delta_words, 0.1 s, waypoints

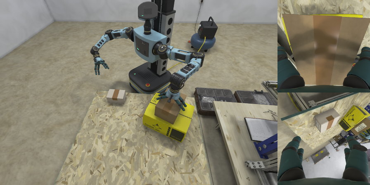R -387 791 989, 35 55 -75, 84 -55 -1, 112, tips 19 -66 131, 19 66 131, -19 67 131, -19 -66 131. L 197 725 530, -1 100 -1, -86 -1 51, 112, tips 18 93 114, 19 -94 113, -19 -94 113, -19 94 113. Camera 1004, -3 75 66, 100 3 0

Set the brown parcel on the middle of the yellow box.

R right 0 tipaway 0t500500500i500501500m500500500r500500500 L left 28 up 31 away 27 tipnear 1 cw 5t500501499i500501501m500499499r500501499
